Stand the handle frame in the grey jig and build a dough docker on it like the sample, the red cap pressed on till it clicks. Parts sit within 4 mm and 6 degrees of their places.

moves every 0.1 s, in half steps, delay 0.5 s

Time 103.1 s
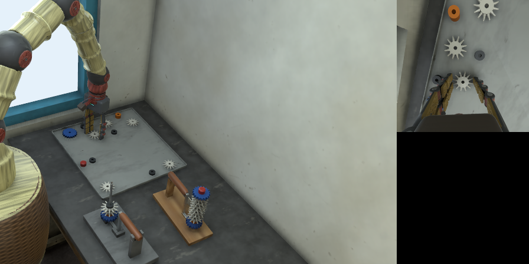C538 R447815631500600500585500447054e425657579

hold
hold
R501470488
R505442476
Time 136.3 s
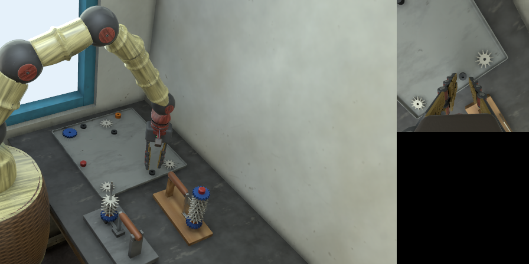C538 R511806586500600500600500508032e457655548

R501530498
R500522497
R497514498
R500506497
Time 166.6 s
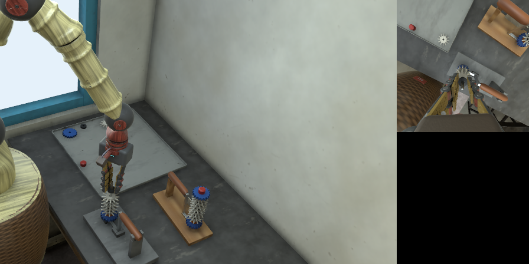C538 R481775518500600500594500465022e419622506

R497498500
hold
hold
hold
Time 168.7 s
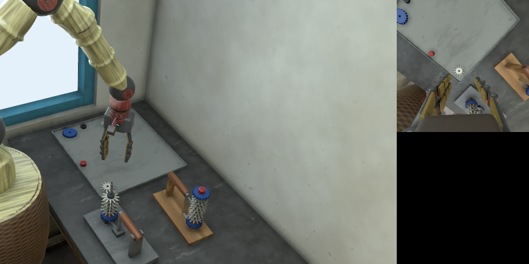C538 R477780561500600499599500487064e426627527

R476524600503478502500
R476524600503478502500
R476526600502478501500
R475526602503478500500
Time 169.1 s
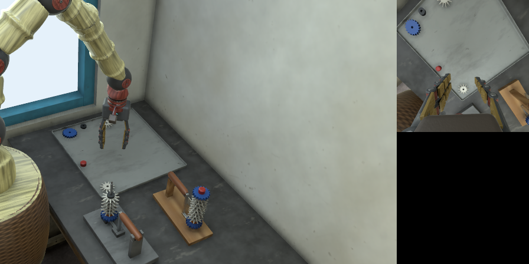C538 R472785583500600499600500502064e427633541

R475524602503478500500
R477524599503478500500
R478524597503478500500
R476524596502484501500
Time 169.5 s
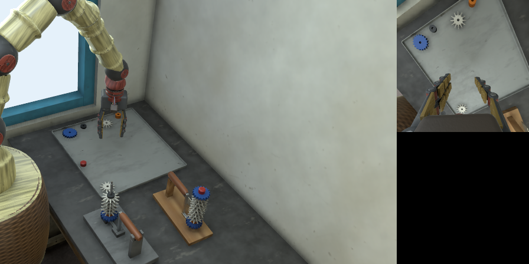C538 R466792607500600499598500520064e428640554

R478524594
R483528573
R488530548
R495520518
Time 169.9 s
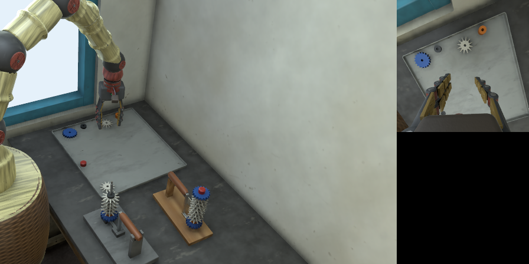C538 R461798629500600499594500535064e427649568

hold
hold
R498494496503500500500
hold
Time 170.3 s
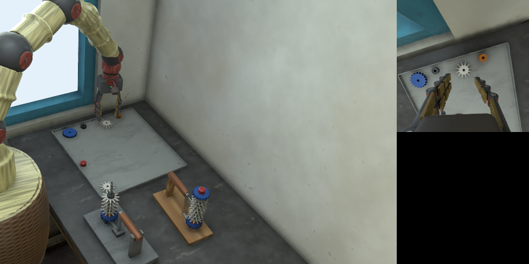C538 R457803647500600499591501541064e425660580

hold
R501514498
R500528500
R498536499
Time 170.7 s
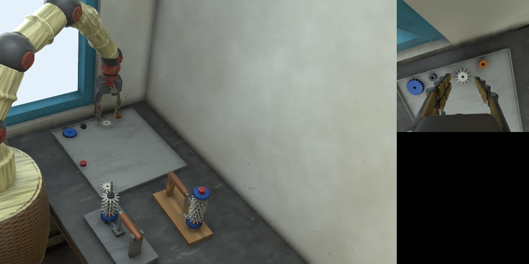C538 R456806651500600499591500541064e425663582

R498530499
R500524497
R500514497
hold
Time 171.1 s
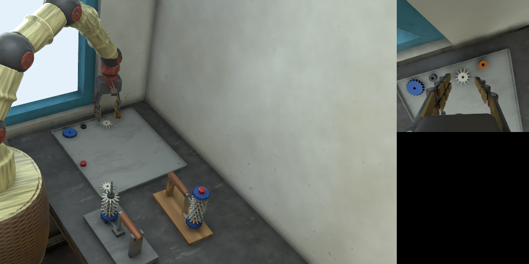C538 R456807651500600500591500541064e425663582

hold
R500500497
R500498497500500500460
R500498497500500500460
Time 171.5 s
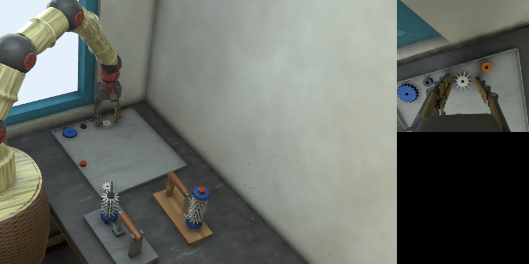C538 R456815652500600500591500541064e426668585

R500498497500500500460
hold
hold
R500500497499500502460
R498500496500500500490
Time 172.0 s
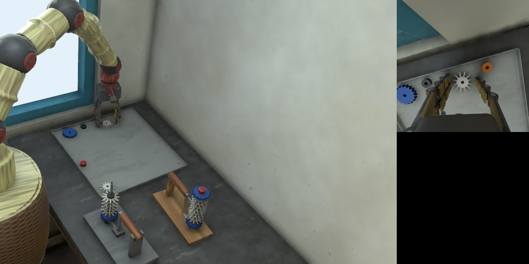C538 R456816652500600500591500541064e427669585

R498500496500500500490
R498500496500500500490
hold
hold
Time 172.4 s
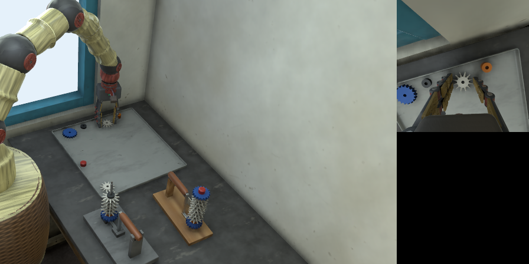C538 R456815652500600500591500541054e427669585

hold
hold
hold
R500474490
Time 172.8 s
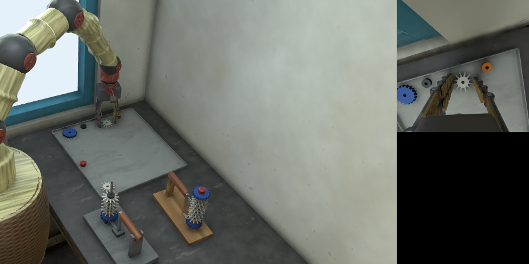C538 R456815652500600501591499541053e426669585

R503448478
R511432449
R516440416
R520450399499506502500
R519456396499514502500
R521458397497518500500
R519460396497518500500
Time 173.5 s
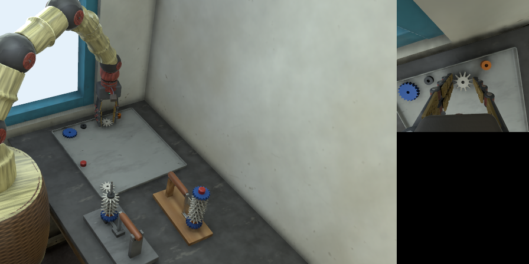C538 R456811650500600501591499541053e426665583

R521458397497518500500
R521458397498518499500
R521458395498518499500
R521458395497520500500
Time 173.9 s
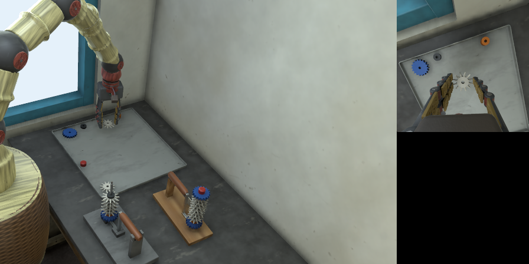C538 R460800632500600501593500537053e427651570

R521456397497520500500
R521458397497518500500
R521458395498518499500
R521458395498518499500
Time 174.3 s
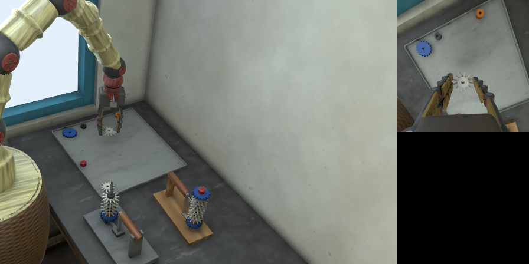C538 R464792611500600501597500525053e427641555

R521458397497518500500
R521458397497520500500
R522458396497522500500
R522458396498520499500
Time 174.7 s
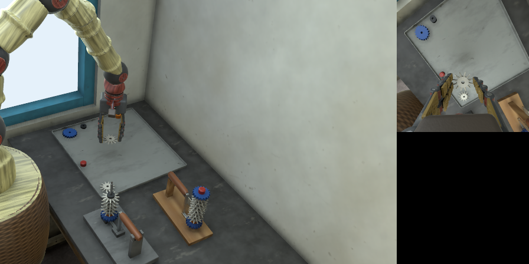C538 R468784589500600501599500511053e425632540

R522458396498512499500
R522456396
R522456396497502500500
R522460400
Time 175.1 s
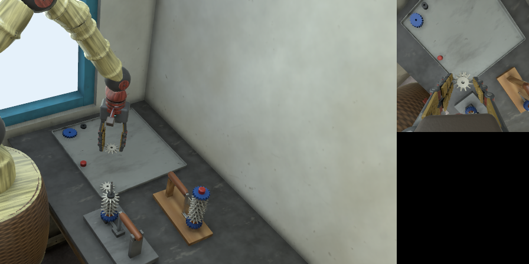C538 R472777570500600501600500500053e421625526

R520466416
R513474436
R508484464
R502492487
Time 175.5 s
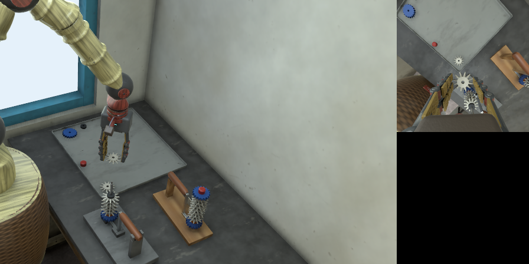C538 R477768546500600502599500489053e414621513

hold
hold
hold
hold
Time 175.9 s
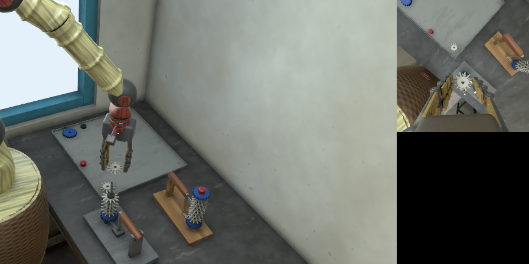C538 R481761529500600501599500488053e410618507

hold
hold
hold
hold
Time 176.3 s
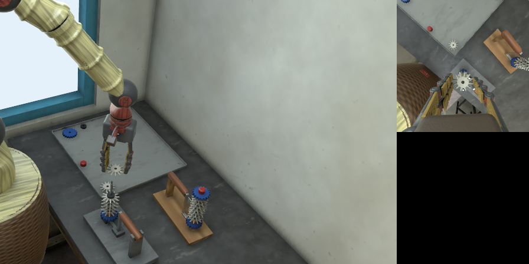C538 R481761527500600500599500488053e409618507

R496496478
R493498458
R492504453
R493510461
R496516478
R497520493
R500518500
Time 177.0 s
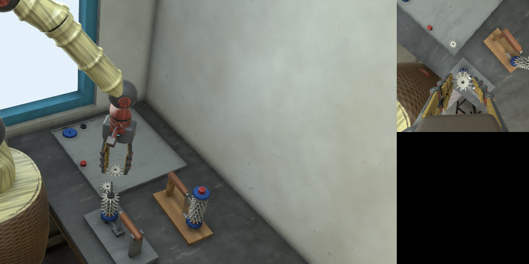C538 R481760525500600500599500488053e409618506

R498512499
R498506499
R497502498
R498502499
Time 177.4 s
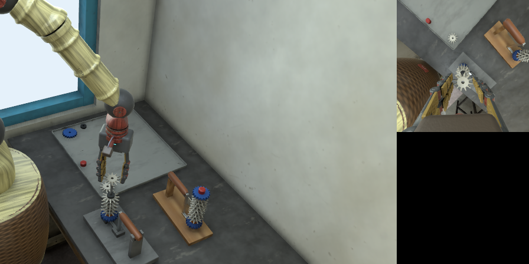C538 R480763518500600500599500488053e409618504

R498504499
hold
hold
hold
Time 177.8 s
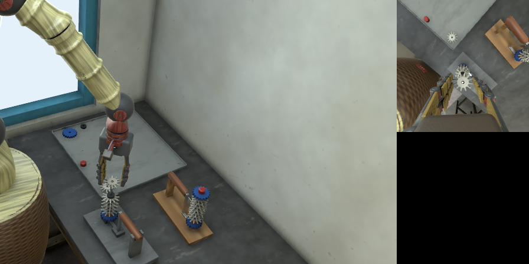C538 R480766518500600500599500488053e411619505

hold
hold
R498518499
R498536499
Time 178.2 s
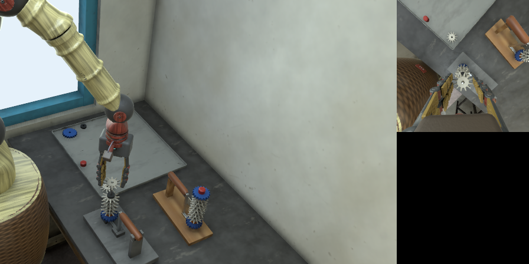C538 R480767518500600500599500488053e412619505

R498544499
R498536499
R497528498
R497518498501500498511
R498508499
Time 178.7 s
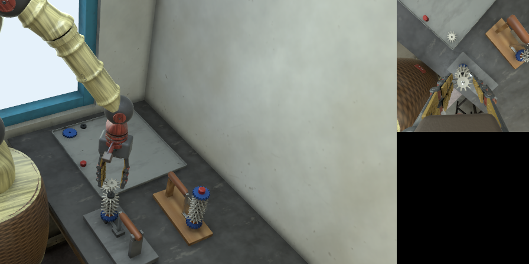C538 R480770518500600500599500488053e413620505

hold
hold
hold
hold
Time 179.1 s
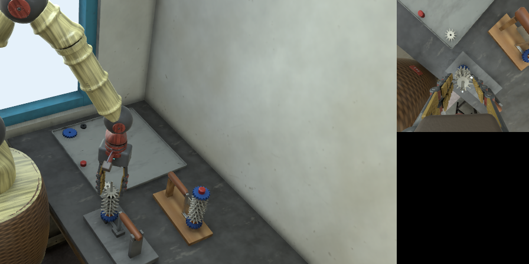C538 R480777518500600500599500488053e420623507

hold
hold
hold
hold
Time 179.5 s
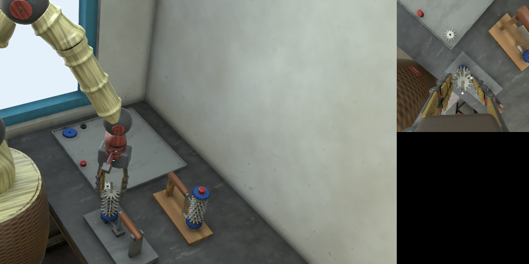C538 R480779518500600500599500488057e421624507

R498468499
R497438500500500500469
R494420508
R487426522500498500500
R479462551502488501500
R472502578500476503500
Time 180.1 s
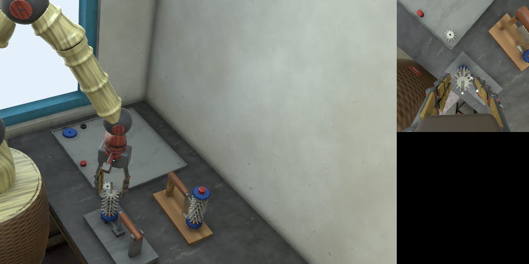C538 R480778518500600500599500488065e421623507

R466528596503472502500
R463534601503472502500
R459534600504474501500
R457534599504474501500
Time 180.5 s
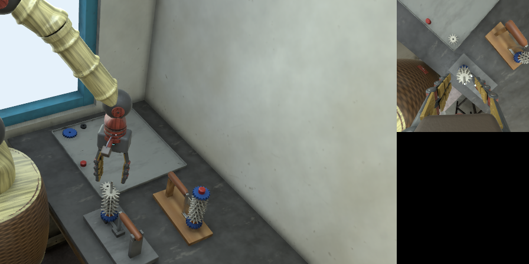C538 R479764521501600500599499489062e409619505

R459534600506474502500
R460534602506474502500
R460534602506474502500
R460534602504472501500
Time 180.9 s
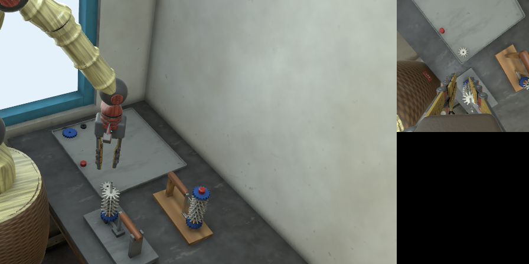C538 R472769542499600500600501509033e411620511

R460534602504472501500
R460534602505474503500
R460534599505474503500
R461534600506474502500
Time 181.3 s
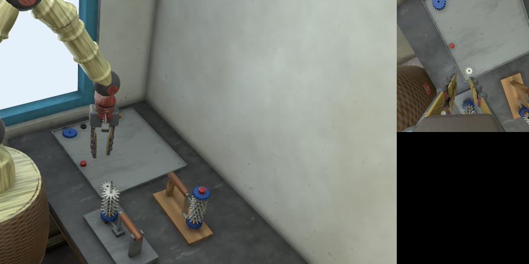C538 R463776563499600502596501527034e415623521

R461534600506472502500
R460534602506472502500
R460534602504474501500
R461534600504474501500
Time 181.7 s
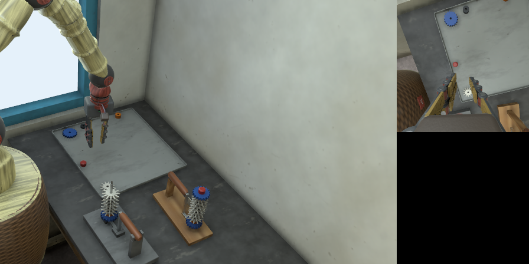C538 R455784585497600502589501545034e418628534

R464532597505472503500
R463532594505472503500
R464532597504482501500
R463534594
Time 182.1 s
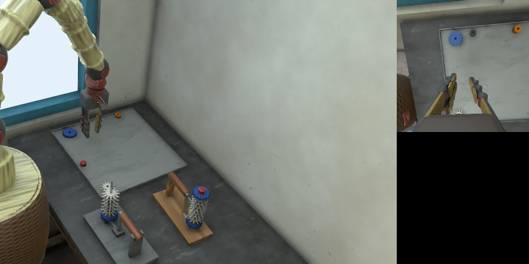C538 R447791606496600504579501561034e419635549

R471536575
R481536548
R491524520
hold
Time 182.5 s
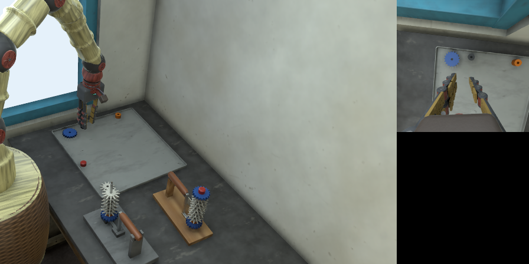C538 R439798627494600504566501575034e418644563

hold
hold
hold
hold
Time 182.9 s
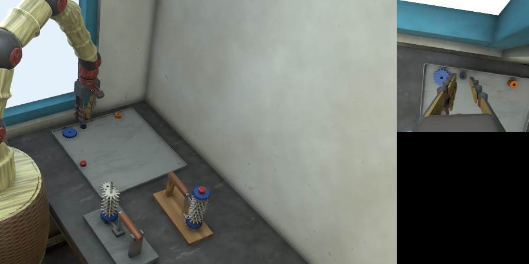C538 R434805640495600504565501576034e416653575

R498508499500492500500
R498520499500484500500
R497532498500486500500
R500534497500492500500
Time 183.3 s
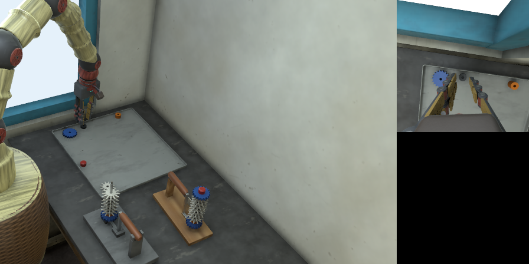C538 R434806641494600505565500576034e416654576

R498528496
R500518497
hold
R500500497501500498490
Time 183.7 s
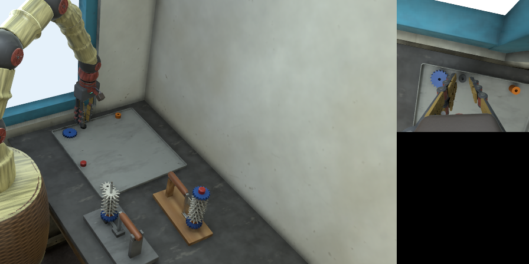C538 R434810642494600504560500580034e416656577

R501502498501500498466
hold
R501500498502500501500
hold
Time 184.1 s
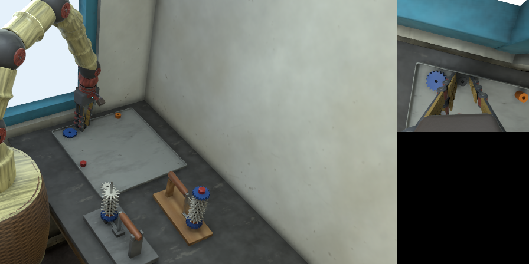C538 R433815641494600504558501581034e417661580

R501500498
hold
hold
hold
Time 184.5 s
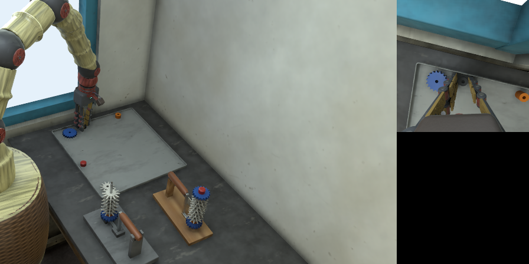C538 R433815641494600503558501581026e417661580

hold
R502472490
R509444477
R522430447
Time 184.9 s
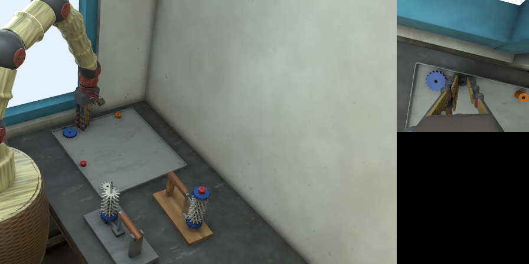C538 R434815641494600504558500581022e417661580

R532440417500502500500
R534456414500514500500
R531466424497526500500
R530468426497534500500
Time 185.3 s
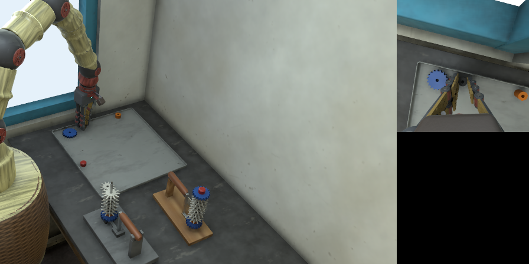C538 R434812641494600504558500581022e417660579

R534464421497538500500
R535462412498540499500
R536462411498540499500
R536462411498542499500
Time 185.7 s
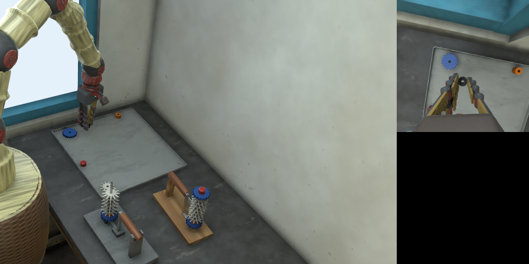C538 R440801625494600506563499577022e419648567

R537462413497542500500
R537462413497540500500
R537462413498540499500
R535462412498540499500
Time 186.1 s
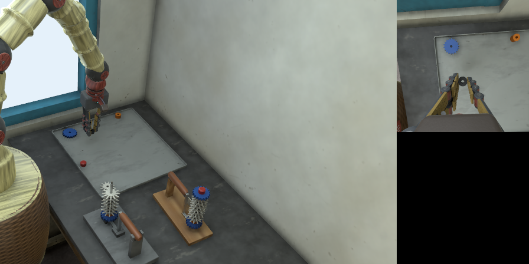C538 R448795609496600507582500557022e420640555

R535462412498540499500
R537462413497540500500
R538462412497542500500
R539462413497542500500
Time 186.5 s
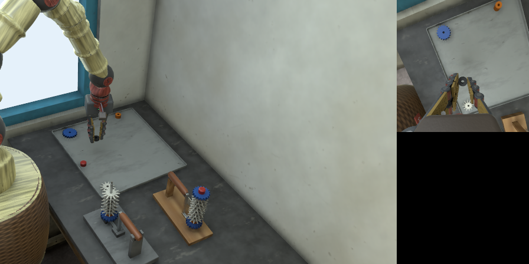C538 R456787591497600508595500531022e420632541

R538462414498540499500
R534466421498540499500
R530468426497538500500
R534466421497528500500
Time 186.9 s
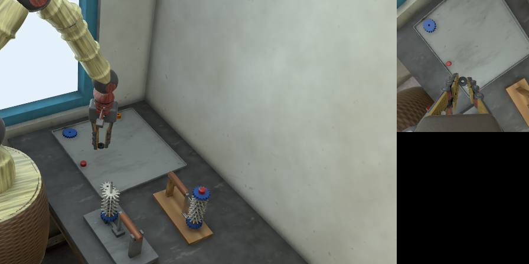C538 R463780573499600508600500503022e418626528

R538462412498514499500
R542458402
R543456401
R538462414
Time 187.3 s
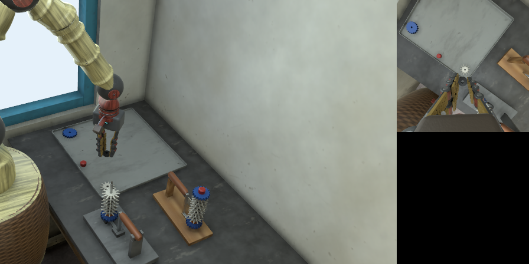C538 R470773557502600508597501474022e414622517

R529472435
R515484464
hold
hold
